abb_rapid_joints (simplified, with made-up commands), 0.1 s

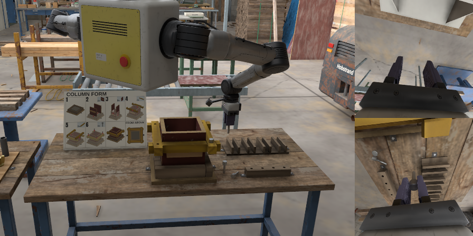R joints 78 26 -117 86 79 -57 -71, 515 -134 197, 0 0 -100, 67 74 1, 18. L joints 86 75 -115 87 90 -61 -126, 449 560 288, 1 0 -100, -67 74 0, 49. Torso joints 540. Camera -930 -883 826, 76 55 -36, 59 -81 2
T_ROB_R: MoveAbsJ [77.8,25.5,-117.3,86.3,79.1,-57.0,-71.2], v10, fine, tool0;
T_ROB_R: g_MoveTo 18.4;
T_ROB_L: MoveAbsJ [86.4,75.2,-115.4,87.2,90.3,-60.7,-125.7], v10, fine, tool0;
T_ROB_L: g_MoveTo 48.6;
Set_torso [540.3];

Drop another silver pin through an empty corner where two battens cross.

T_ROB_R: MoveAbsJ [81.1,23.4,-116.3,91.6,79.4,-60.5,-68.8], v400, fine, tool0;
T_ROB_R: g_MoveTo 0.3;
T_ROB_L: MoveAbsJ [86.4,75.1,-115.4,87.1,90.3,-60.6,-125.7], v10, fine, tool0;
Set_torso [541.3];
